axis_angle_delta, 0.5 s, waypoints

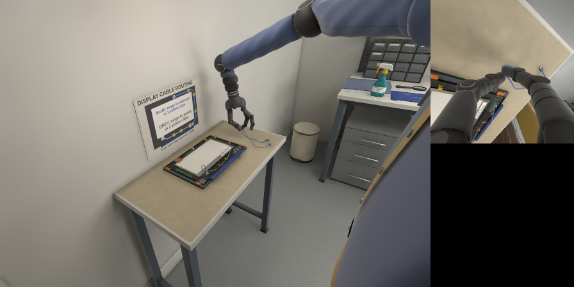R 850 -534 888, -25 -1 -97, -81 -55 22, 16, tips 0 -5 175, 15 8 176, -15 61 178. Base. Camera 164 329 1468, 61 -59 -52, -72 -70 -5

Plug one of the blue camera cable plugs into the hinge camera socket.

position: 2.9 0.4 -1.7; rotation: -0.01 -0.01 -1.00 20.2; gripper: 1.5; thumb: 0.0 0.1 -0.1; index: 0.0 -0.1 -0.1; middle: 0.0 0.1 0.0
base: 0.0 0.0 0.0
